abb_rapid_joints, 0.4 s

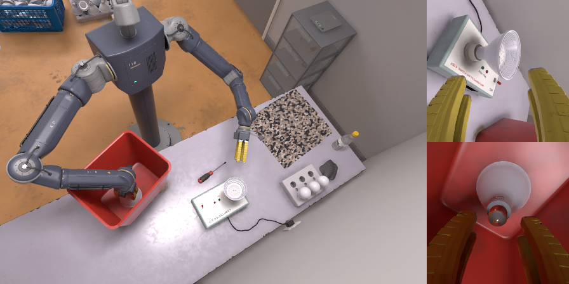R joints 99 64 -126 118 -128 84 -93, 452 -424 136, -2 -13 -99, 81 57 -10, 55. L joints 42 32 -38 100 -137 61 62, 720 106 250, 59 -65 -47, 26 -40 88, 76. Camera 823 -402 1473, -20 35 -91, 68 72 13
T_ROB_R: MoveAbsJ [98.8,64.3,-125.6,118.4,-128.2,84.4,-93.1], vmax, fine, tool0;
T_ROB_R: g_MoveTo 55.3;
T_ROB_L: MoveAbsJ [42.3,31.8,-37.8,100.1,-137.3,60.8,62.0], vmax, fine, tool0;
T_ROB_L: g_MoveTo 75.8;

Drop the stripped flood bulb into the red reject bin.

T_ROB_R: MoveAbsJ [109.1,65.8,-123.7,121.9,-123.9,95.1,-99.0], vmax, fine, tool0;
T_ROB_R: g_MoveTo 54.7;
T_ROB_L: MoveAbsJ [42.3,31.8,-37.8,100.1,-137.4,60.8,62.0], vmax, fine, tool0;
T_ROB_L: g_MoveTo 75.4;
